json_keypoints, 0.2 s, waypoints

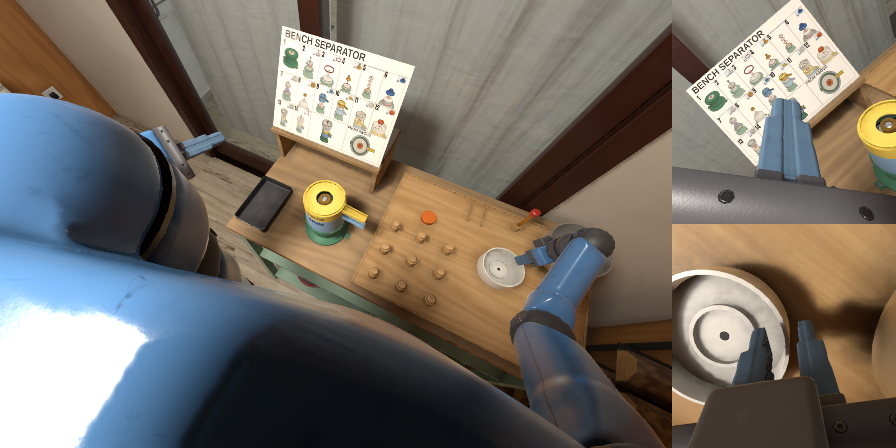R 603 -382 70, 12 12 -98, 70 -71 0, 24. L 323 410 483, 92 -33 -21, -38 -63 -67, 0. Base. Camera 86 28 882, 40 20 -90, 45 -89 0
{"right": {"points": [588.3, -396.8, 188.1, 587.6, -366.3, 70.0, 618.3, -397.7, 69.8]}, "left": {"points": [212.4, 450.3, 508.4, 318.8, 403.8, 476.7, 326.5, 416.5, 490.1]}, "base": [0.0, 0.0, 0.000]}

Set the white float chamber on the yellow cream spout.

{"right": {"points": [589.3, -396.3, 174.8, 588.6, -365.8, 56.7, 619.3, -397.2, 56.5]}, "left": {"points": [212.5, 450.6, 508.3, 318.9, 404.1, 476.5, 326.6, 416.9, 490.1]}, "base": [0.0, 0.1, 0.000]}
